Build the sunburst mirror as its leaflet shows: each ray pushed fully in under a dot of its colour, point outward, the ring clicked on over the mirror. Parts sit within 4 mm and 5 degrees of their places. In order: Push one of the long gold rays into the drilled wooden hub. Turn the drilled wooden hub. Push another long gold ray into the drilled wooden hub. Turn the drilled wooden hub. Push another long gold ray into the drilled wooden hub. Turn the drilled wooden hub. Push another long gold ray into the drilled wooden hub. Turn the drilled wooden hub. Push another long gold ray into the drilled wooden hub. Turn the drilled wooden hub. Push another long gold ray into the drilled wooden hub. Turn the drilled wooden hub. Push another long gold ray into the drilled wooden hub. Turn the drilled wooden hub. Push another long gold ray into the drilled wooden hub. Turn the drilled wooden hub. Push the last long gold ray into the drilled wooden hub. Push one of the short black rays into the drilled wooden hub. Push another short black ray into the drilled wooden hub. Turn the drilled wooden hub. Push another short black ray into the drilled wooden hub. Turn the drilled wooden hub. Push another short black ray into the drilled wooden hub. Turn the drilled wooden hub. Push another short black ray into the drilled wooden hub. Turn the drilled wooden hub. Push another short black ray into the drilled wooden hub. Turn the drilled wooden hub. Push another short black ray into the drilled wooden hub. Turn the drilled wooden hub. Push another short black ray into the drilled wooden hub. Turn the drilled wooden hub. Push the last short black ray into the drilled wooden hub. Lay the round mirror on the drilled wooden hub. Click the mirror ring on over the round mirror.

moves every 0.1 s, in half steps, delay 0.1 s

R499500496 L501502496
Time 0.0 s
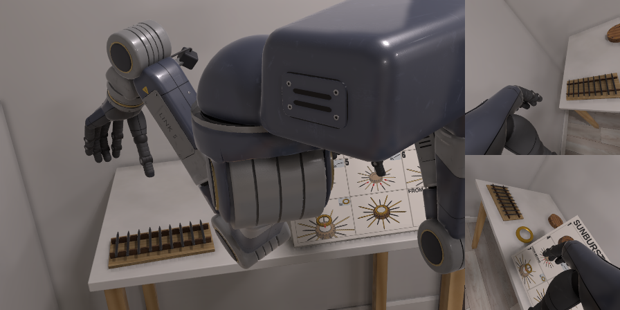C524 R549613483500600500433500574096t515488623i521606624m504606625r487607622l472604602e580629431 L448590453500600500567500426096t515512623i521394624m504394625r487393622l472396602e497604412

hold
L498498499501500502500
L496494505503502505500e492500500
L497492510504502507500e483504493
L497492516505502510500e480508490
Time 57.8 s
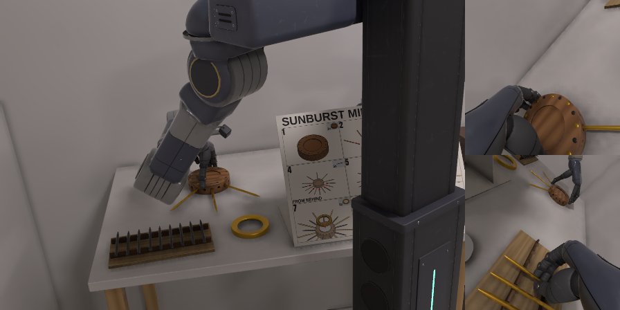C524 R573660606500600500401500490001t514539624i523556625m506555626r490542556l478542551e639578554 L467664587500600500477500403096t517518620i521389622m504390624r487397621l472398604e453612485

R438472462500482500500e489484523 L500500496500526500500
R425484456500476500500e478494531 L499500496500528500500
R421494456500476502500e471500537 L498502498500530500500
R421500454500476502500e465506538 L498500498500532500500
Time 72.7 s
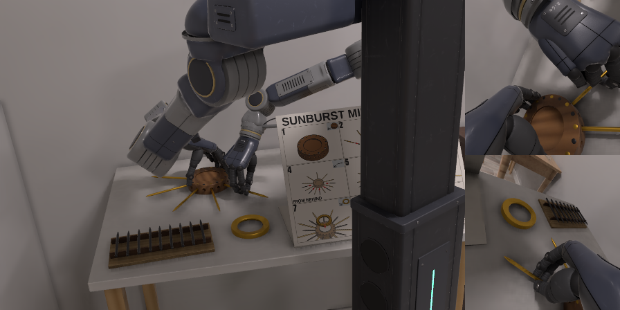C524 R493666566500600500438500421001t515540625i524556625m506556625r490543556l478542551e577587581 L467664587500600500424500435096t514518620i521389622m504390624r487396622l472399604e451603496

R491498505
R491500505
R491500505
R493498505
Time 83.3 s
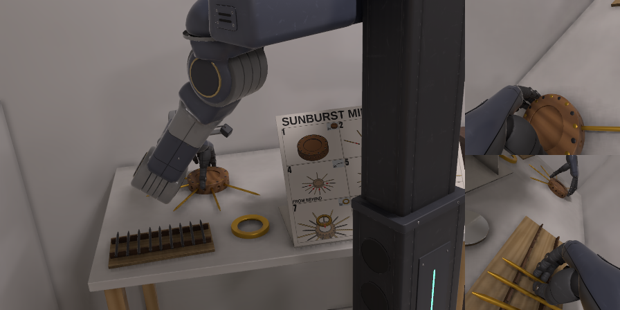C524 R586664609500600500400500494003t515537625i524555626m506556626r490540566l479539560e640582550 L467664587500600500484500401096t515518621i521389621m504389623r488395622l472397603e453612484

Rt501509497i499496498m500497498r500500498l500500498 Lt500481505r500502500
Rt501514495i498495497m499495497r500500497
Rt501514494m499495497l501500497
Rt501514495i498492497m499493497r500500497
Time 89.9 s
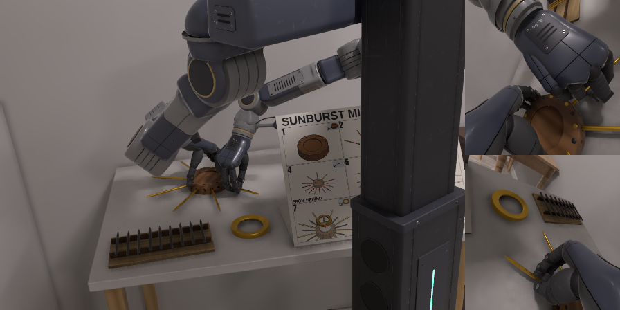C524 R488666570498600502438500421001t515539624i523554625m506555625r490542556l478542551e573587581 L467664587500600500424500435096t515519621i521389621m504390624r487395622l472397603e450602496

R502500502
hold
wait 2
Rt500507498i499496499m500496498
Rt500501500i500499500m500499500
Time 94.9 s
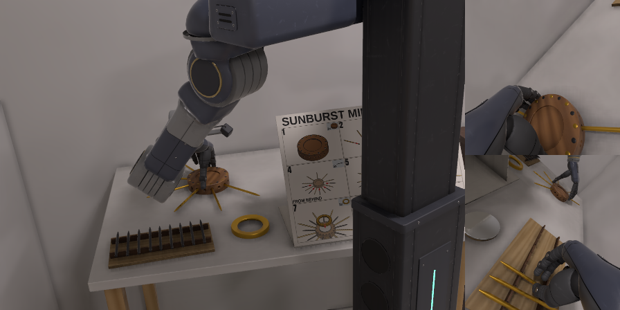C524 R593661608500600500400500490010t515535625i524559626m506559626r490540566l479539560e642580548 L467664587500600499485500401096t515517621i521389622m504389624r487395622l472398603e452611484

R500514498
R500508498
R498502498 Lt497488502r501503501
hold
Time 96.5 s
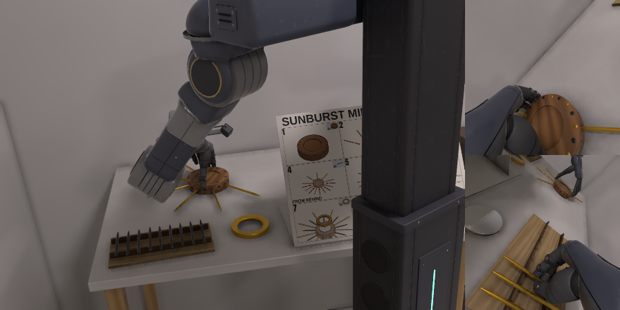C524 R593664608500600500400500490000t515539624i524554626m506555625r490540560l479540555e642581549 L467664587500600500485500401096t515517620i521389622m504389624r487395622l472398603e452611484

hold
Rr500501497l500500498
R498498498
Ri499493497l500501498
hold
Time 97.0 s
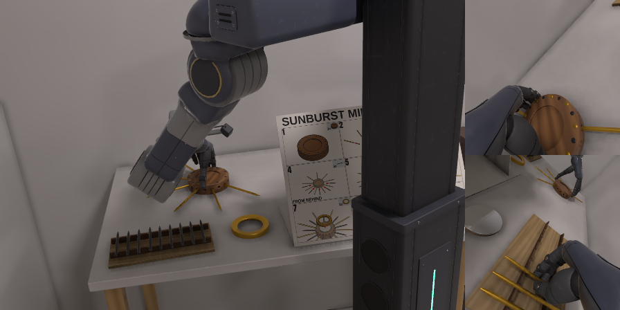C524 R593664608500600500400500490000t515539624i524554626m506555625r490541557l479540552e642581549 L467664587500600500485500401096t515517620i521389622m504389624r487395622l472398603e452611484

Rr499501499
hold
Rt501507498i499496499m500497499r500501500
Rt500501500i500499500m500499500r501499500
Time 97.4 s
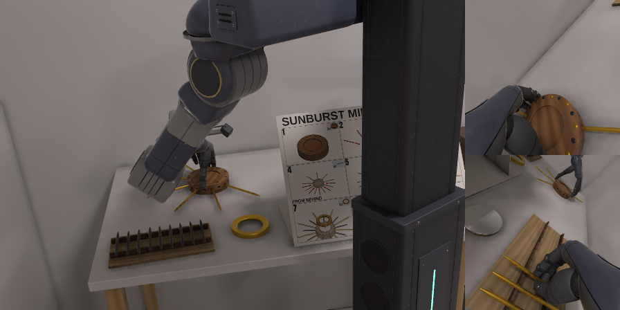C524 R593664608500600500400500490000t515539624i524554626m506555625r490542557l478541552e642581549 L467664587500600500485500401096t515517620i521389622m504389624r487395622l472398603e452611484

Rt500499500i500501500m500501500
Rt500498500i500503500m500503500
Rt500497499i500504499m500504499
Lt495489502m501508501
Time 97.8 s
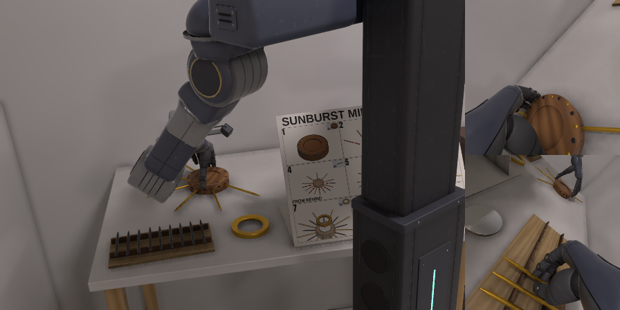C524 R593664608500600500400500490006t515536624i524556626m506558626r491541557l478541551e642581549 L467664587500600500485500401096t515517620i521389622m504389624r487395622l472398603e452611484

Rt500498500i500504500m500502500r500500502l500499502
Ri500502500r499499504l501498503
Rr499500507l500499505
R498496498
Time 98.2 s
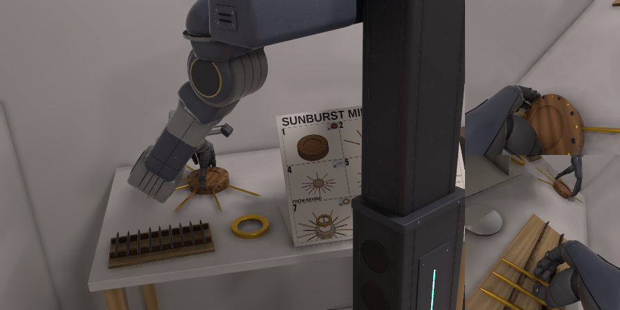C524 R593664608500600500400500490010t515534624i524559625m506560625r490540561l479539554e642581549 L467664587500600500486500401096t514517620i521389622m504389624r487395622l472398603e452611484

Rt500505500i499496500m500495500r500500505l500500505
Rr500500503
R500498498t500505500i500496500m500494500
Rt501500500i500495500
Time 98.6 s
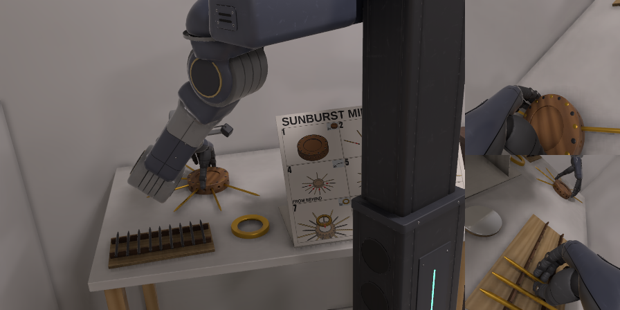C524 R593664608500600500400500490004t515537625i524556625m506556626r490540566l479539559e642581548 L467664587500600500486500401096t514517620i521389622m504389624r487395622l472398603e452611484

Rt501504498i500498499m500498498
Rt501510496i499497498m500496497r500500498l500500498
Rt501516495i499497498m500495497r500500497l501500497
Rt501514495i499495498
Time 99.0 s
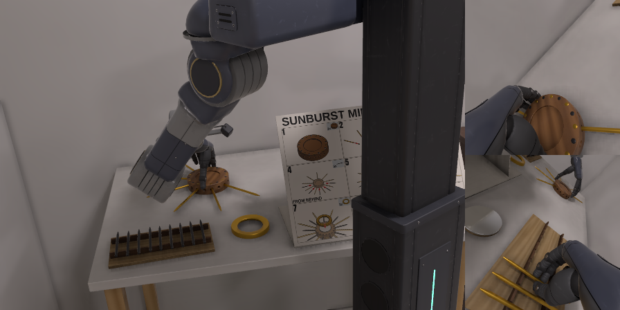C524 R593664608500600500400500490002t515539624i524556625m507555625r490540564l479539558e642581548 L467664587500600500486500401096t514517620i521389622m504389624r487395622l472398603e452611484

Rt501512496r500500497l501501497 Lt497489502r501504501
R498494498i498494498m499494497r500500497 L498502498502502500500
R499488496m499493497l500500498 L498502498502508500500
R493476493500498500500r500500497l500500498e506482501 L500502498500516500500
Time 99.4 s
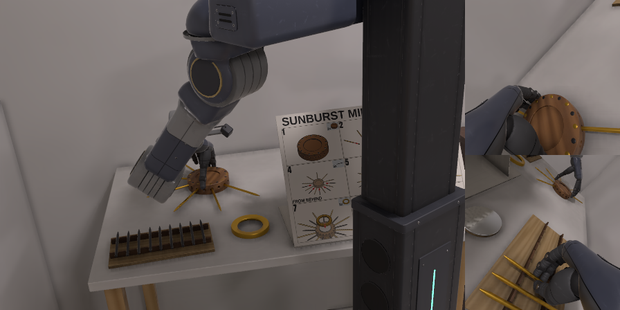C524 R593663607500600500400500490001t515539624i523556625m506555625r490540561l479540555e642580548 L467664587500600500483500401096t515517620i521389622m505389624r488395622l472398603e452611484

R475458487500496500500e510472501 L498502498500520500500
R450456478500492500500r500501497l500501498e508472503 L498502498500524500500
R426470465500484500500e496486516 L499502496500528500500
R411484457500478500500e487494525 L500502496502530500500
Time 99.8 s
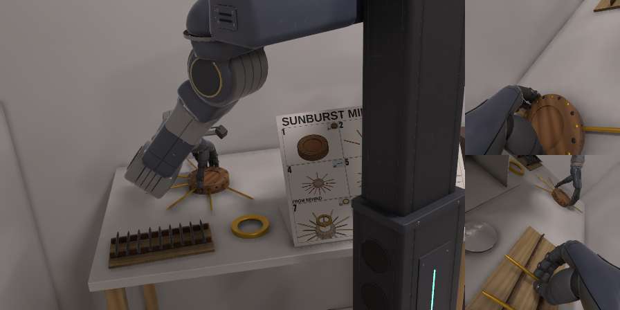C524 R583655603500600500401500483001t515539624i523556625m506555625r490541558l479540552e643575550 L467664587500600500467500406096t515517620i521389622m505389624r488395622l472398603e450609486

R407494454500476500500t500511496r500501498l500501499e480500532 L500502498500530500500
R405500454500476502500e473504539 L498502498500532500500
R405502456500476502500e466506544 L498502498500534500500
R405502454500478500500m499494497r499502499l500501499e460510545 L500502496500532500500
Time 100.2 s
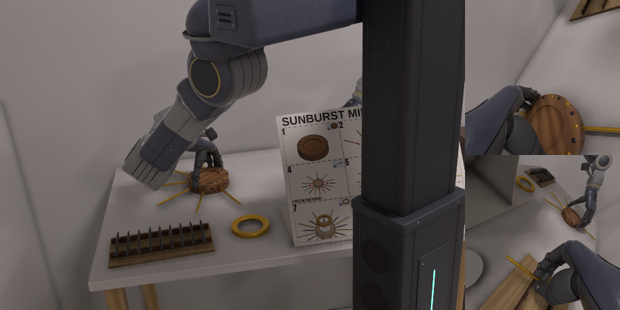C524 R560655592500600500407500464001t515539624i523556625m506555625r490542556l478541551e638575558 L467664587500600500444499417096t515517620i521389622m505389624r488395622l472398603e449606490

R405502452500478500500e456508547 L500502496502530500500
R405500454500476502500e447510550 L500502496502528500500
R407500454500476500500e439510551 L500502498500526500500
R407502454500478500500e433510550 L500502498500522500500
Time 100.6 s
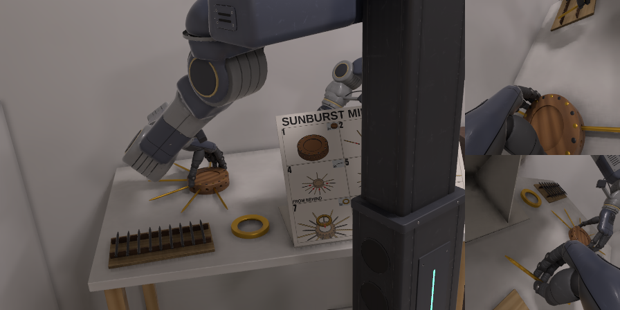C524 R542656584500600499414500450001t515539624i523556625m506555625r490543556l478542551e626577568 L467664587500600500430500429096t515517620i521389622m505389624r488395622l472398603e449603494

R407502456502478502500e425510549 L500502496500518500500
R405502456500476502500e420512544 L500502496500512500500
R405500454500476500500e410516539
R407504454500478500500e407514533
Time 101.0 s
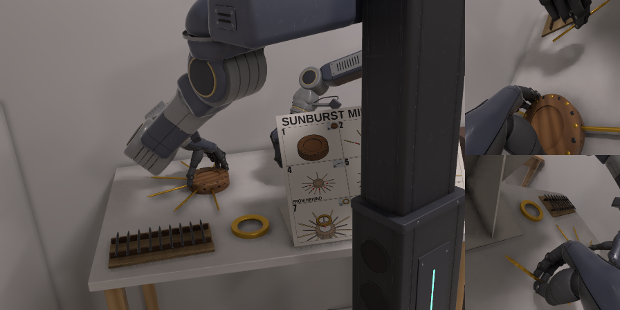C524 R521656575500600499424500435001t515539624i523556625m506555625r490543556l478542551e609580578 L467664587500600500424500435096t515517620i521389622m505389624r488395622l472398603e450602496

R409510454502478502500e402514526
R412516459502478502500e403520516 Lt496490501m499507501r500505501
R424522462500482500500e410522507
R441526470500488500500e427518501
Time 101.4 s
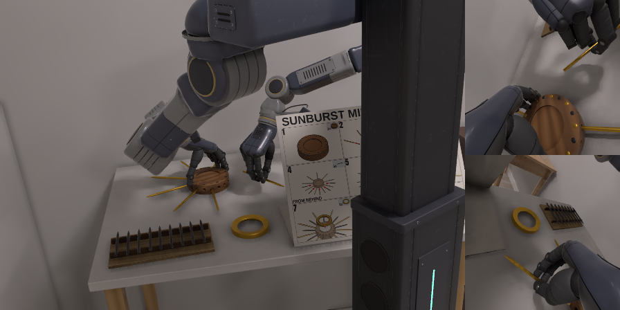C524 R500661565501600500436500423001t515539624i523556625m506555625r490543556l478542551e588583582 L467664587500600500424500435096t515517620i521389622m504389624r487395622l472398603e450602496

R458524479
R475516487
hold
R500500498
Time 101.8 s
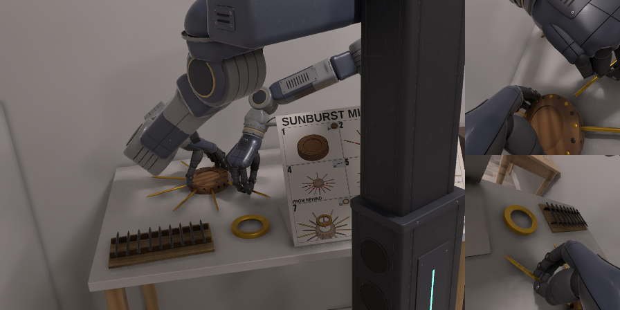C524 R496664563500600500437500422001t515539624i523556625m506555625r490543556l478542551e581585582 L467664587500600500424500435096t514517620i521389622m504389624r487395622l472398603e450602496

hold
hold
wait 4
R500500500500498500500
R498504502500496500500
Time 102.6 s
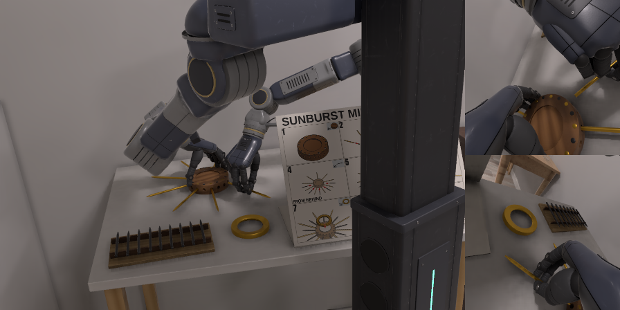C524 R496664563500600500437500422001t515539624i523556625m506555625r490543556l478542551e581586582 L467664587500600500424500435096t514517620i521389622m504389624r487395622l472398603e450602496

R494506503500494500500
R494506503500494498500
R498504504498494498500
R499504506498494500500
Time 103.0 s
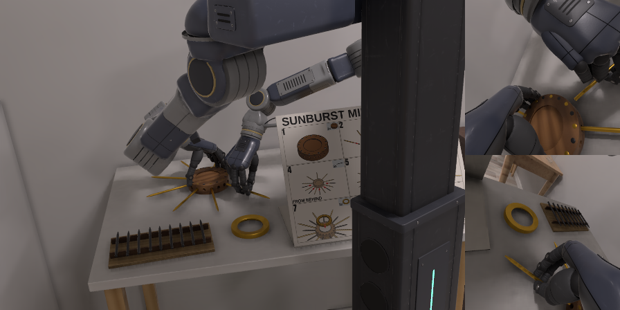C524 R495665564501600499441500419001t515539624i523556625m506555625r490543556l478542551e578587581 L467664587500600500424500435096t514517620i521388622m504389624r487395622l472398603e450602496

R499502506500494500500t499511496
R495500505
R493498505
R491498505
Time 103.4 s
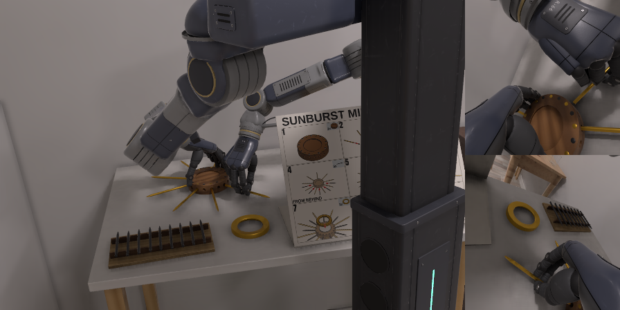C524 R494666566501600499443500418001t514539624i523556625m506555625r490543556l478542551e576587581 L467664587500600500424500435096t514517620i521389622m504389624r487395622l472398603e450602496

R491500505
R491500507
R491498505
R491498505
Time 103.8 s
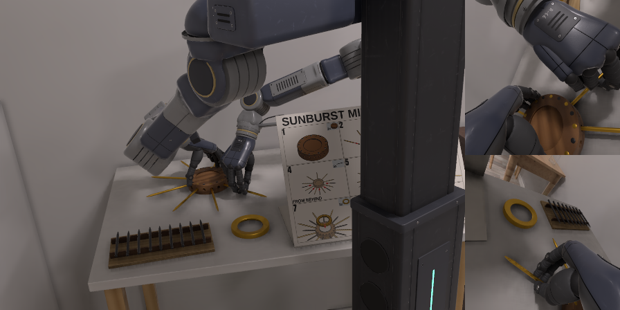C524 R492666567501600499443500418001t514539624i523556625m506555625r490543556l478542551e574587581 L467664587500600500424500435096t514517620i521389622m504389624r487395622l472398603e450602496

R491498505
R493500505
R493500505
R491498505
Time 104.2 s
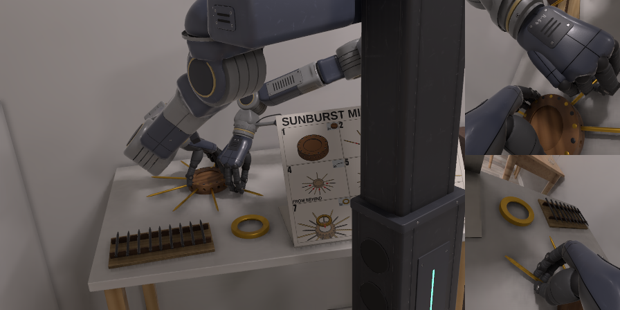C524 R490666569501600499443500418001t514539624i523556625m506555625r490543556l478542551e571587580 L467664587500600500424500435096t514517620i521389622m504389624r487395622l472398603e450602496

R491498507
R491500505
R494500501
Li500511503m501507501
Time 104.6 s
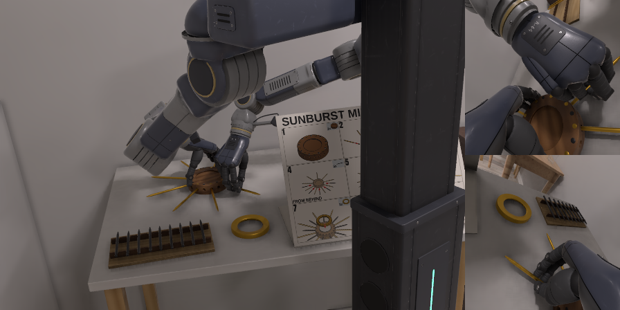C524 R488666570501600499443500418001t514539624i523556625m506555625r490543556l478542551e569587580 L467664587500600500424500435096t514517620i521389622m504389624r487395622l472398603e450602496

hold
hold
Rt500510497m500495498
Rt500504499i500497499m500498499
R500498500t500499500i500501500m500501500
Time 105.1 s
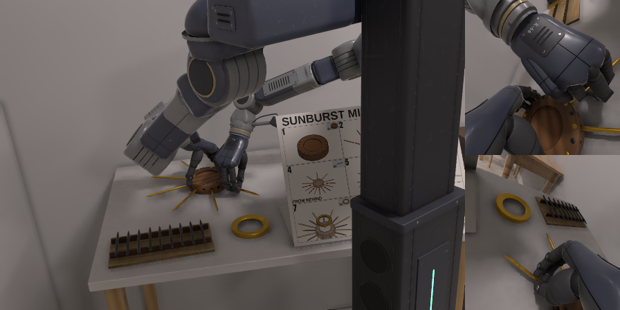C524 R488666570501600499443500418002t514538624i523556625m506555625r490543556l478542551e569587580 L467664587500600500424500435096t514517620i521389621m504389623r487395622l472398603e450602496

Rt500499500i500502500m500502500
Rt500498500i500503500m500503500 Lt498491502
hold
hold
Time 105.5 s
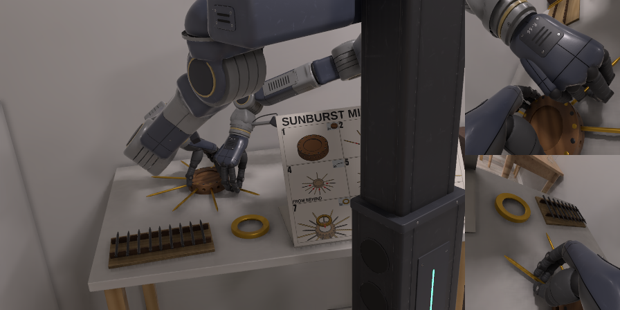C524 R488666570501600499443500418007t514536624i523558625m506558625r490543556l478542551e569587580 L467664587500600500424500435096t514517620i521389621m504389623r487395622l472398603e450602496

Rt500499500m500502500r500498504l501498502
Rt500499500r500499504l500499502
R502494498r500498507l500499504
R502486498t501499500l500499503e499488506
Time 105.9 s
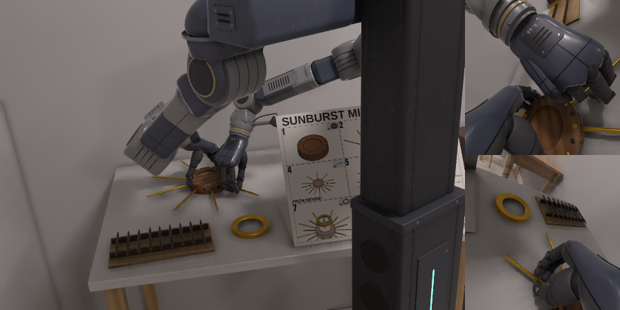C524 R488665570501600499443500418009t514535624i523559625m506559625r490541560l478541553e569587580 L467664587500600500424500435096t514517620i521389621m504389623r487395622l472398603e450602496

R519472490500502500500r500500504l501498504
R547460482500508500500m501500500r500500502l501498503
R574458485500514500500r500500502l501499504
R597464500500520500500l500500502e612478504 Lt498491502i499509503m499507501
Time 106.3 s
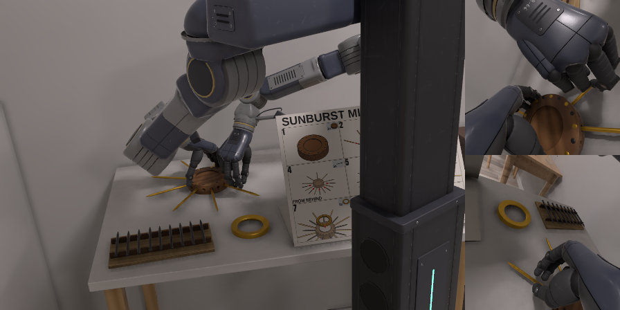C524 R495659568501600499440500420010t515535624i523559625m506560625r490541564l478539557e582583583 L467664587500600500424500435096t514517620i521389621m504389623r487395622l472398603e450602496

R604476519500524500500r500500502e618478493 Lt500496501i500504502m500503501r500502501
R603488533500524500500r500499501l500500501e611482482 L500498498t500501500i500499500m500499500r500499500
R602496537500524500500e602492470 L498494498500496500500t500502499i500498499m501498499r500498500l500498499
R602498541500524500500e596494462 L498488500500490498500t500503498i500498498m500497498r500497499l500496498
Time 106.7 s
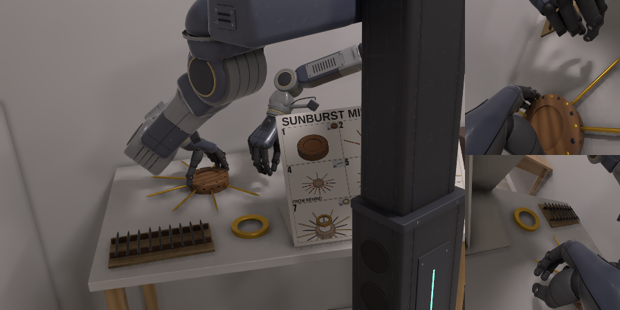C524 R520655575500600500425500434010t515535624i523559625m507559625r490540566l478539559e608579579 L467664587500600500425500434096t514519619i521387621m504388623r487394622l472398603e449602496

R602498541500522500500e588492457 L498488500500478500500t500504498i500496497m500496497r500496498l500495497
R602500541500522498500e580490454 L500492500500462500500t501507496i500493495m500492494r500489493l501492495
R602500541500524498500e571494450 L500498498500454500500t502506497r501491494l500490492
R601498543500524500500e565492448 L500498498502452500500t500503497r501491494
